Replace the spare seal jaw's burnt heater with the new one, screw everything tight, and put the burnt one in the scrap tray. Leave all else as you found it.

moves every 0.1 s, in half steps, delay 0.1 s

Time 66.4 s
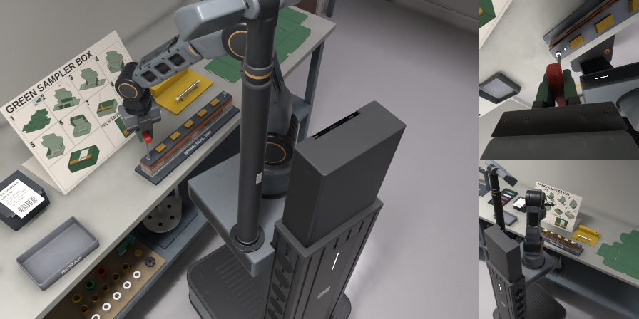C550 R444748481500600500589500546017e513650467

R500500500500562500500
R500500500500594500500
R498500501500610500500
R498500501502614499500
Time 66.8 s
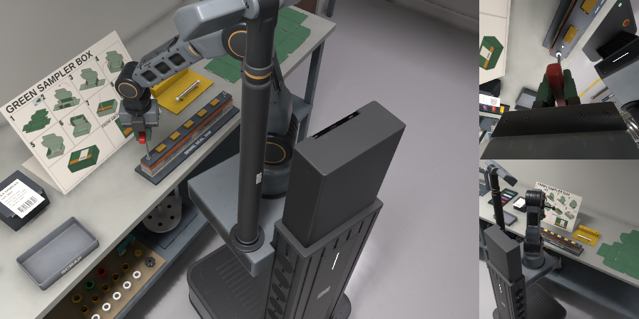C550 R444748481500600500600500504017e513650467

R498500501502616499500
R500500500502614499500
R500500500500614500500
R500500500500614500500
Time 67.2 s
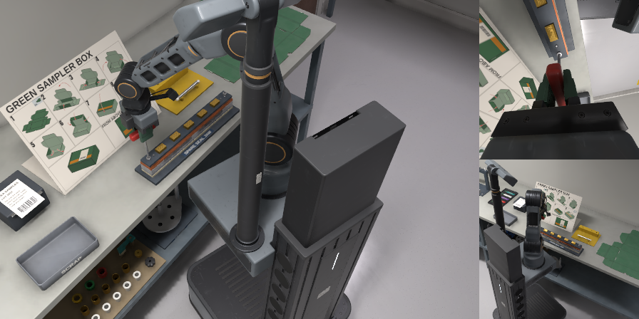C550 R444748481500600500561500421017e513650467

R500500500500612500500
R500500500502614499500
R501500502502614499500
R501500502500616500500
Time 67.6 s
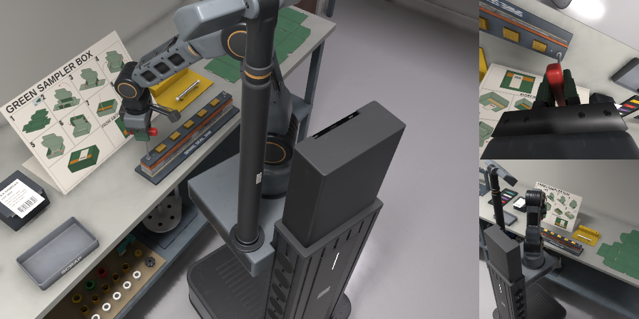C550 R444748481500600500480500402017e513650467

R501500502500614500500
R500498500502614499500
R500500500502612499500
R500500500500614500500
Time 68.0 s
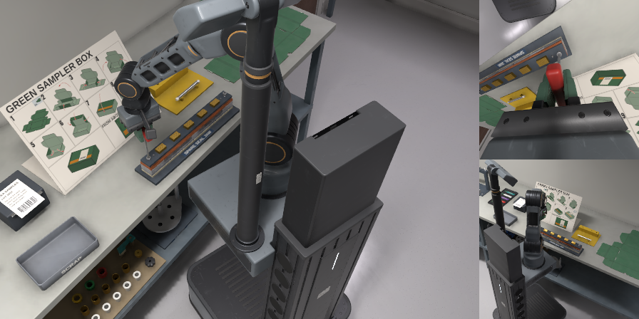C550 R444748481500600500419500441017e513650467

R501500502500616500500
R503500501502616499500
R502500499502614499500
R502500499503614501500
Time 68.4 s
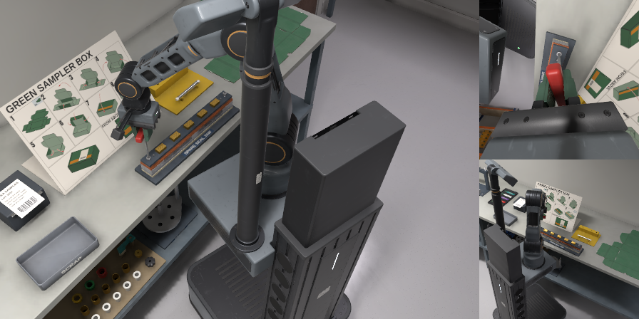C550 R444748481500600500405500532017e513650467

R500500500501614502500
R500500500500614500500
R500498500500614500500
R500500500502606499500
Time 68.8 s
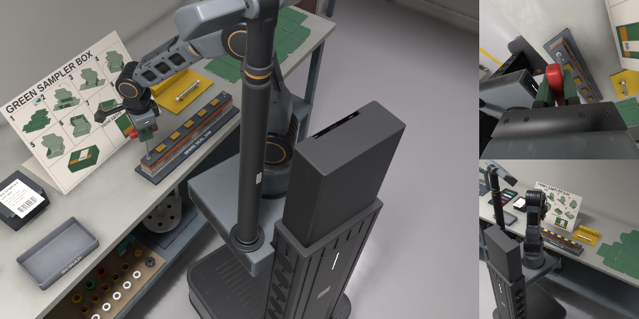C550 R444748481500600500462500592017e513650467

R502504499502568499500
R500508500500524500500
R500508500500504500500
R500508500500494500500
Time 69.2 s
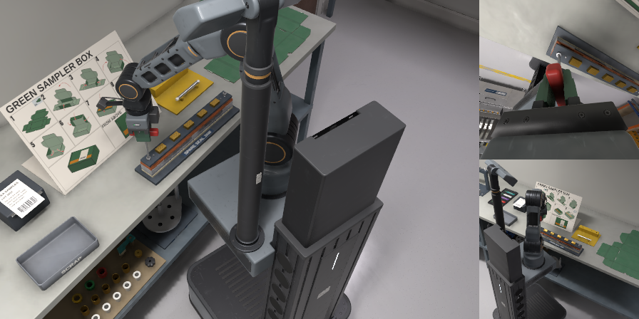C550 R444749481500600500501500600017e513650467

R500506500500454500500
R500502500500414500500
R501502502500394500500
R501502502500390500500
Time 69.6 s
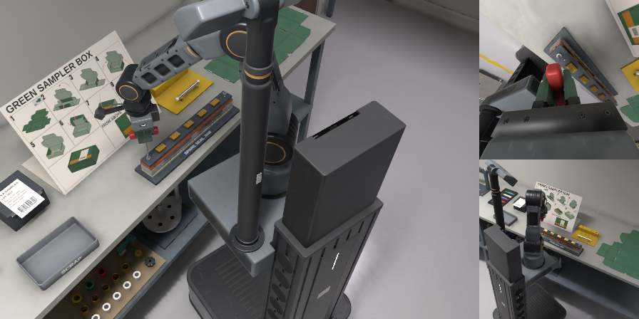C550 R444750481500600500470500595017e512651467

R501502502500390500500
R498502501500392500500
R498502501499390498500
R498502501499390498500
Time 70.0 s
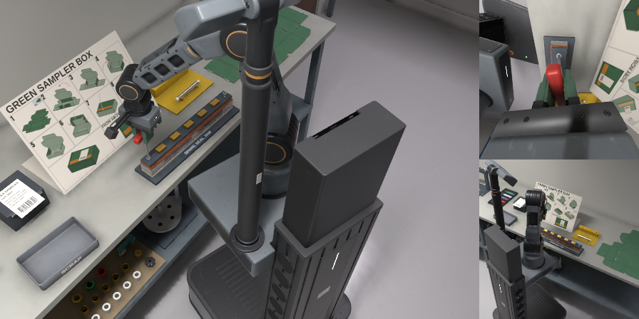C550 R444750481500600500406500535017e512651467

R500502500500388500500
R500502500498390501500
R500502500498392501500
R500502500500390500500
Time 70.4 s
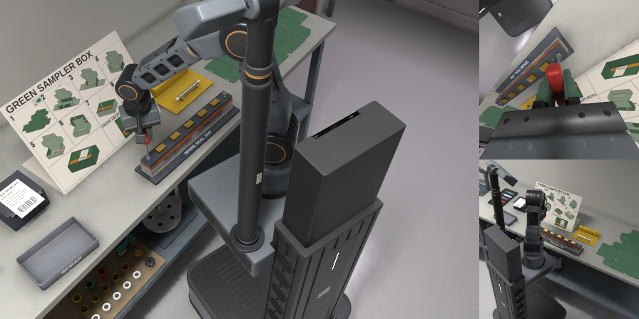C550 R444750481500600500407500464017e512651467

R500502500500390500500
R500502500500390500500
R500502500500392500500
R500502500500392500500
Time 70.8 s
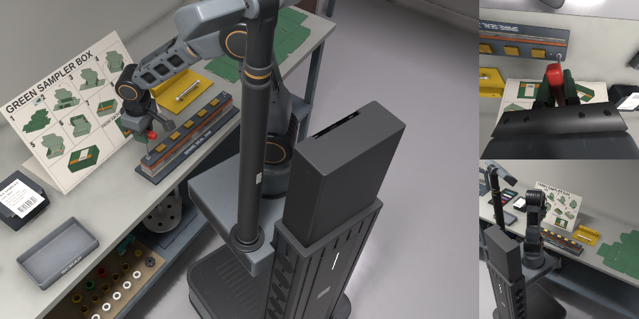C550 R444750481500600500472500404017e512651467

R500502500500392500500
R500502500500390500500
R502502499500390500500
R502502499500390500500
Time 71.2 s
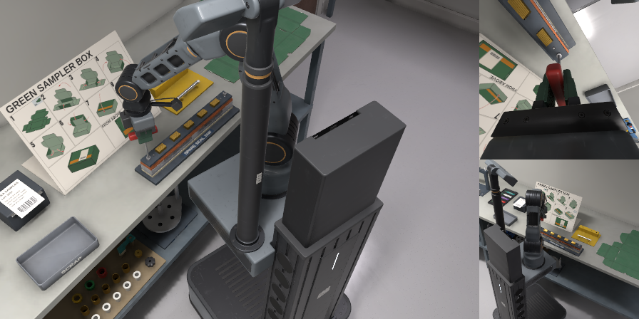C550 R444750481500600500550500414017e512651467

R502502499499390498500
R500502500499390498500
R502502499499390498500
R503502501498392501500
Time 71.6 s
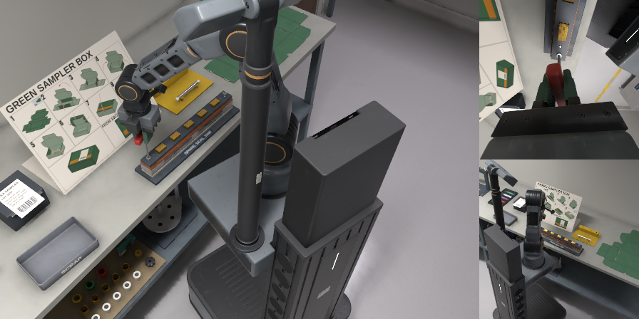C550 R444750481500600500595500468017e512651467

R503502501498390501500
R501502502500398500500
R500502500502434499500
hold
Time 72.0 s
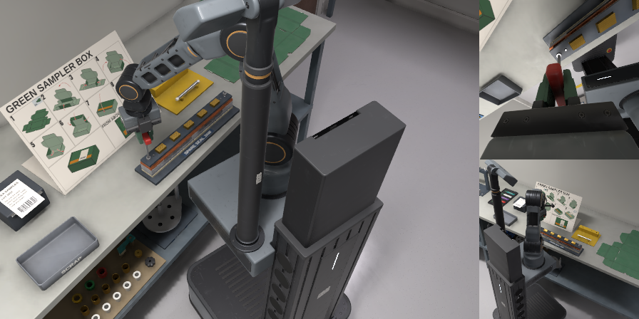C550 R444750481500600500586500551017e512651467

hold
R501502502500500500500
hold
hold
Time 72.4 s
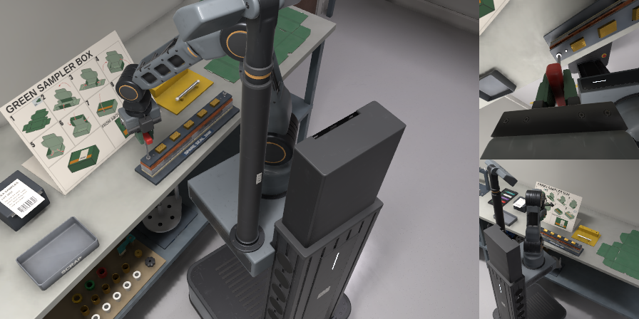C550 R444750481500600500584500555017e512651467

R500496500500506500500
R500492500500510500500
R500488500500512500500
R500488500500514500500
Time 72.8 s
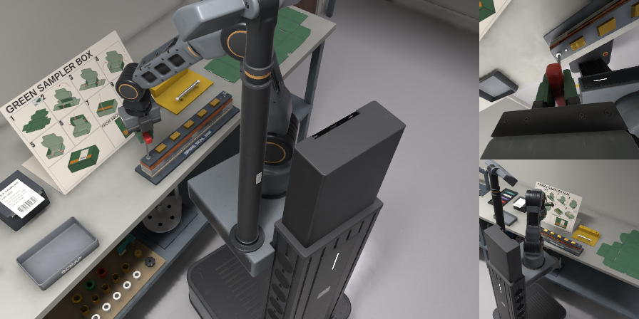C550 R444749481500600500585500552017e513651467

R500494500500520500500
R500498500500532500500
R500500500502564499500
R500500500502596499500
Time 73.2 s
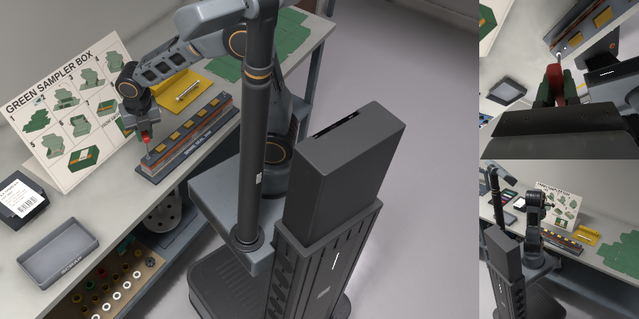C550 R444748481500600500595500532017e513650467

R500500500500610500500
R500500500500614500500
R498500501500614500500
R498500501500614500500
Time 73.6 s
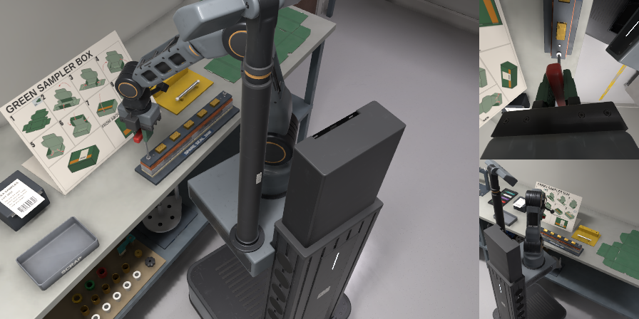C550 R444748481500600500588500453017e513650467

R500500500502614499500
R500500500502616499500
R500500500500616500500
R501500502500616500500
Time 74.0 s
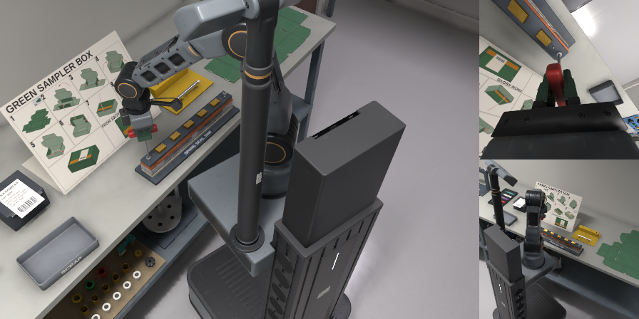C550 R444748481500600500522500403017e513650467

R501500502500612500500
R500500500500614500500
R500500500500616500500
R501500502502612499500
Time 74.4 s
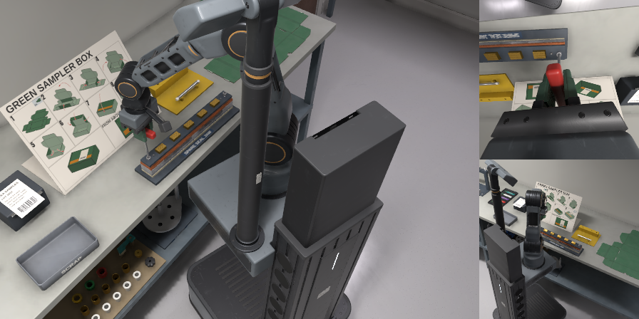C550 R444748481500600500441500419017e513650467

R501500502502612499500
R500498500500614500500
R500498500500616500500
R502500499500614500500
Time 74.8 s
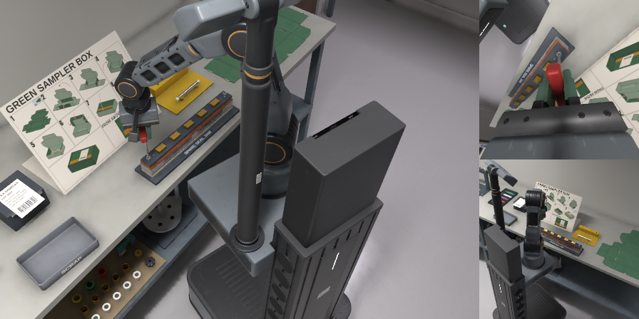C550 R444748481500600500402500480017e513650467

R502500499502614499500
R502500499502616499500
R500500500502614499500
R500500500500612500500
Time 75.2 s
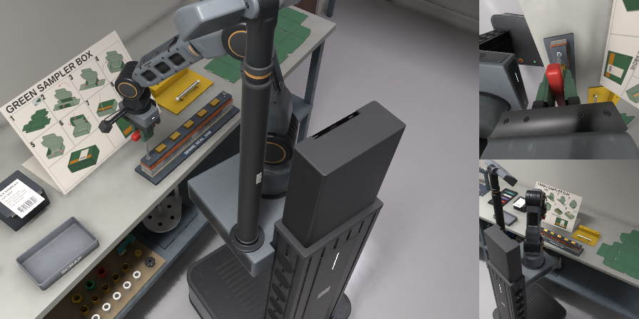C550 R444748481500600500428500569017e513650467

R500500500500614500500
R502500499502606499500
R500504500502568499500
R500508500
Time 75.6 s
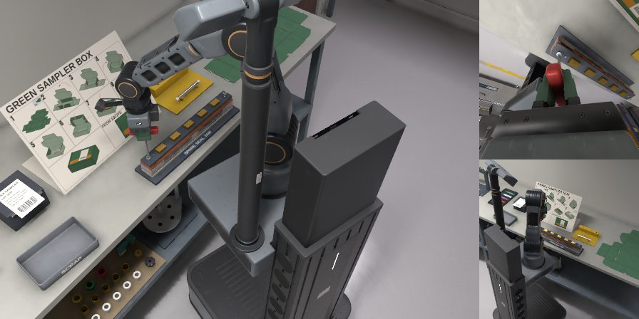C550 R444748481500600500498500600017e513650467

R500510500
R500508500500492500500
R500504500500456500500
R501502502500414500500
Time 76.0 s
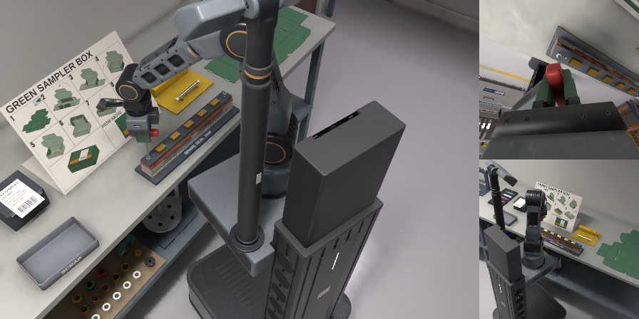C550 R444750481500600500496500600017e512651467

R501502502500394500500
R501502502500392500500
R501502502500390500500
R501502502499388498500
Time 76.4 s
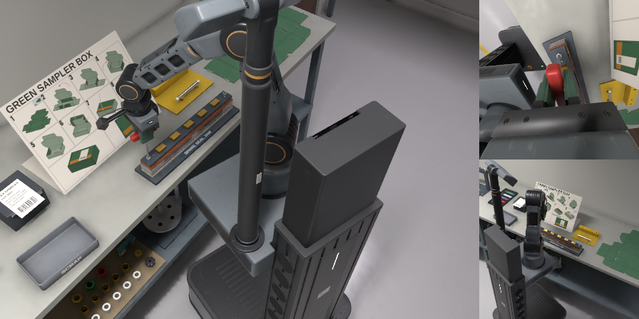C550 R444750481500600500435500576017e512651467

R500502500499390498500
R500502500499392498500
R500502500500392500500
R500502500498390501500
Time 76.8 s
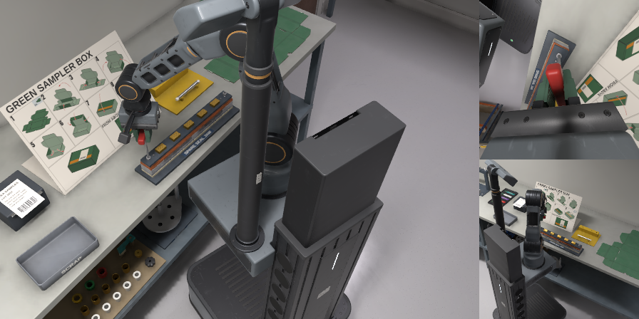C550 R444750481500600500400500494017e512651467

R500502500497390499500
R500502500499390498500
R500502500500390500500
R500502500500390500500
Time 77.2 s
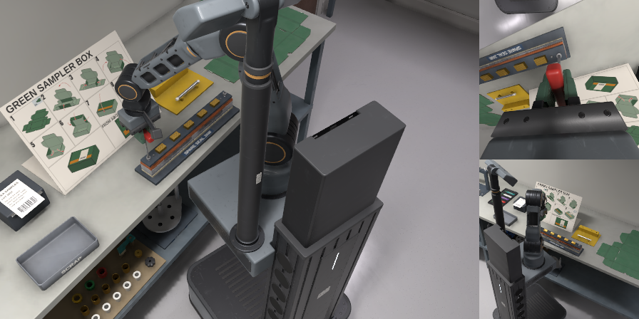C550 R444750481500600500428500430017e512651467

R500502500500390500500
R500502500500390500500
R500502500500390500500
R500502500499392498500
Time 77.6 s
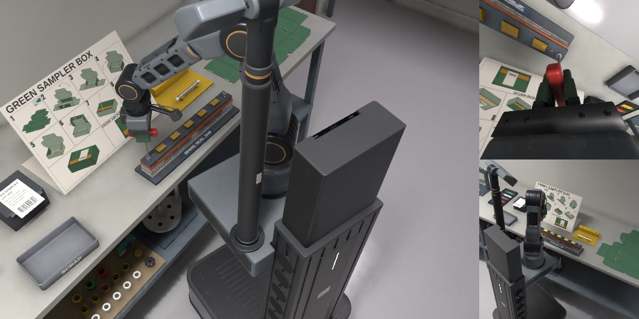C550 R444749481500600500512500401017e512651467

R500502500499390498500
R502502499500388500500
R502502499498392501500
R503502501498390501500
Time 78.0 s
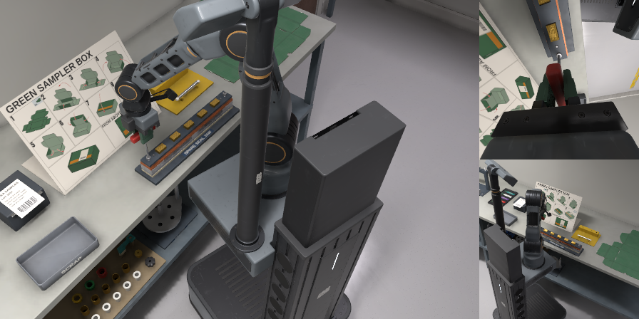C550 R444749481500600500580500440017e512651467

R503502501500390500500
R502502499500390500500
R500502500499390498500
R501502502499396498500
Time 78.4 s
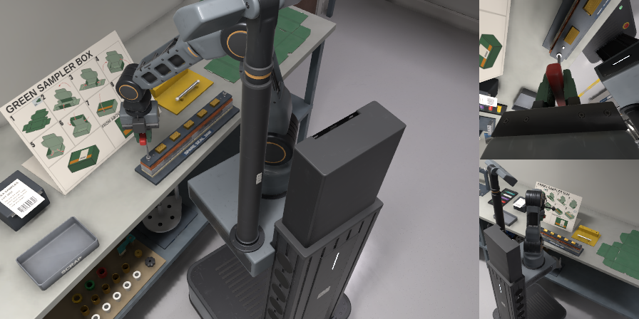C550 R444749481500600500598500519017e512651467

R503502501500438500500
R502502499500478500500
hold
hold
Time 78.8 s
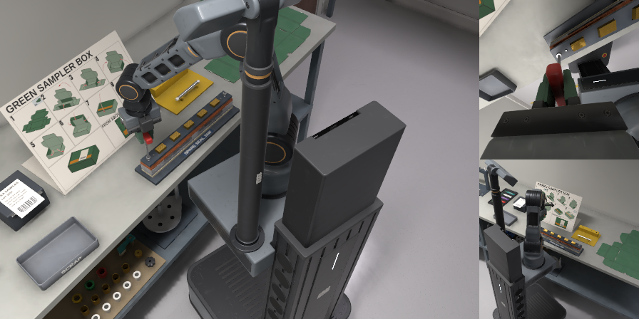C550 R444749481500600500584500554017e512651467

R500496500500504500500
R501492502500508500500
R501488502500512500500
R500488500500516500500
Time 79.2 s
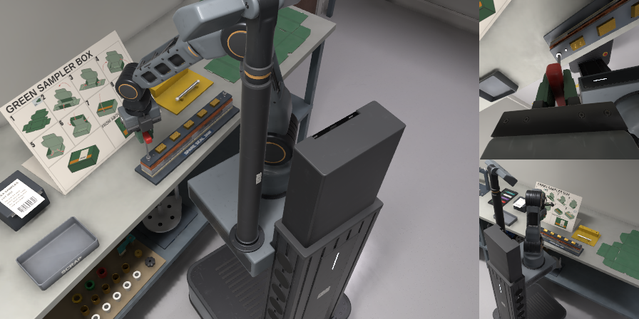C550 R444748481500600500586500551017e513650467

R500492500500520500500
R500498500500530500500
R500500500502564499500
R500500500502596499500
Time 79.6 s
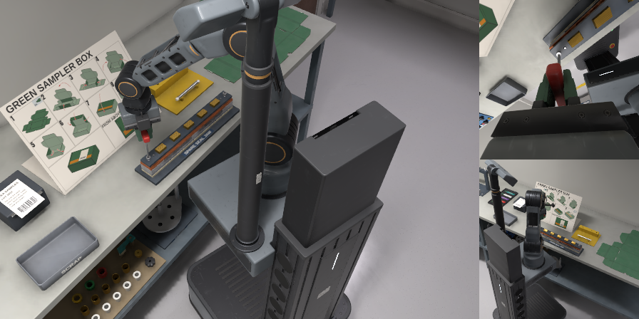C550 R444747481500600500593500538017e514650467

R499500498500610500500
R500500500500612500500
R498500501500614500500
R498500501500614500500
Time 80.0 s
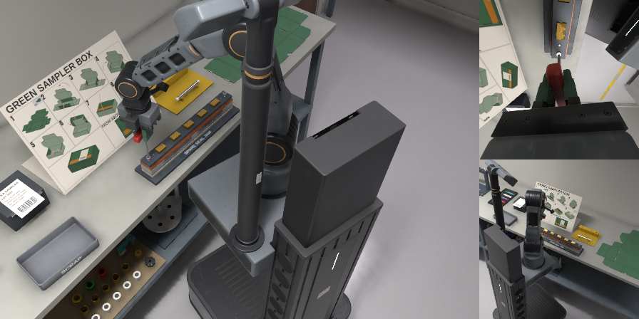C550 R444747481500600500593500462017e513650467

R500500500502612499500
R500500500502614499500
R500500500500616500500
R499500503500616500500
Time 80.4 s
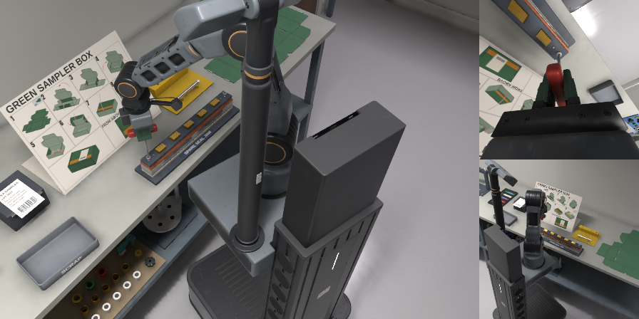C550 R444747481500600500522500403017e513650467

R501500502500614500500
R501500502500614500500
R501500502502614499500
R500500500502614499500
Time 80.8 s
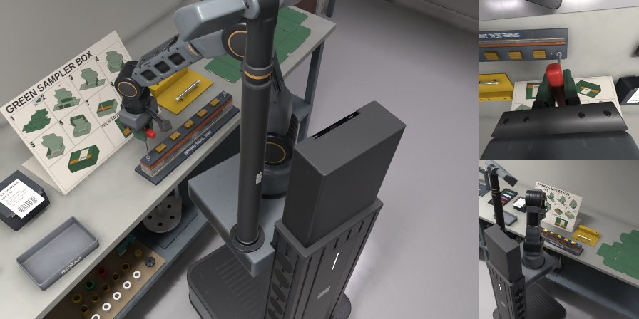C550 R444747481500600500451500413017e513650467

R500500500500614500500
R502500499500616500500
R503500501500614500500
R500500500502614499500
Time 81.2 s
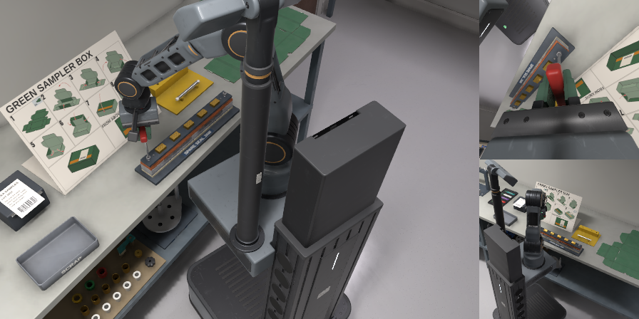C550 R444748481500600500400500491017e513650467

R500500500502614499500
R502500499502614499500
R502500499500614500500
R500498500500614500500
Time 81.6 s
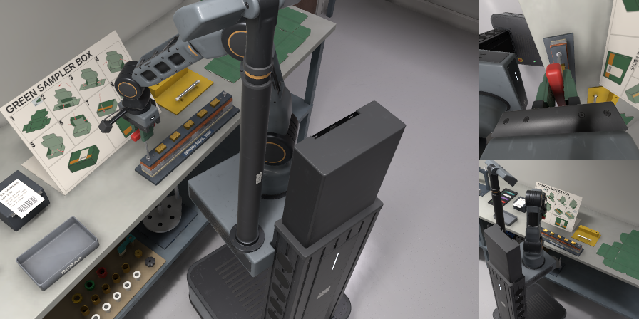C550 R444748481500600500428500569017e513650467

R500500500502614499500
R502500499502608499500
R502504499502568499500
R500506500500524500500
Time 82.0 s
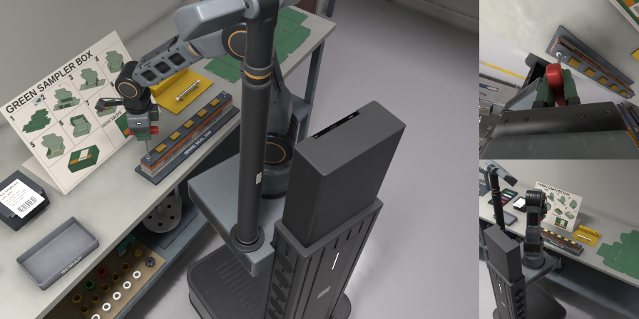C550 R444748481500600500491500600017e513650467

R500510500
R500510500500492500500
R500506500500456500500
R501502502500414500500
